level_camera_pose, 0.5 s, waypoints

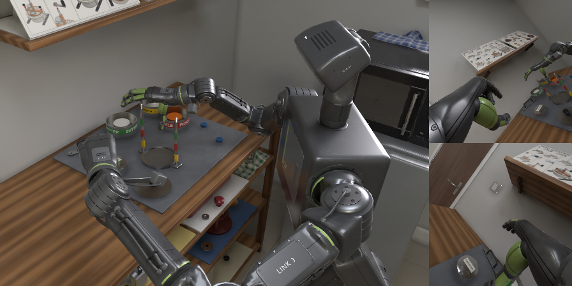R -200 701 1171, -58 81 2, -81 -58 3, 96, tips 15 -24 116, 21 115 119, 4 116 120, -13 116 116, -28 113 96. L -223 590 796, -22 71 67, 23 71 -67, 23, tips 15 -20 125, 15 -74 125, 6 -43 74, -9 -40 66, -21 -39 60. Base. Camera 933, 3 56 83, 100 -5 0
R450675543442581502419442503096t500500500i500500500m500500500r500500500l500500500 L444648449478571567523571433023t500500500i500500500m500500500r500500500l500500500 B500500500

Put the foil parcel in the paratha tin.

R439694541467592520422461549096t500504501i500501500m500499500r500500499 Lm500500499
